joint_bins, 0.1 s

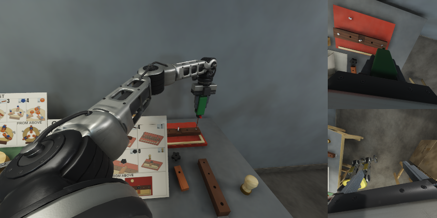R joints 11 137 4 86 137 -106 0, 300 -437 442, 0 0 -100, 0 -100 0, 110. L joints 103 37 -101 46 -80 95 -113, 580 361 213, 1 0 -100, 85 -52 1, 42. Torso joints 443. Base. Head 52 29. Camera 95 70 483, 54 69 -48, 78 -62 0

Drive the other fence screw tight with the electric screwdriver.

128 128 128 128 128 128 128 255 128 128 128 128 128 128 128 74 128 128 128 128 128 128
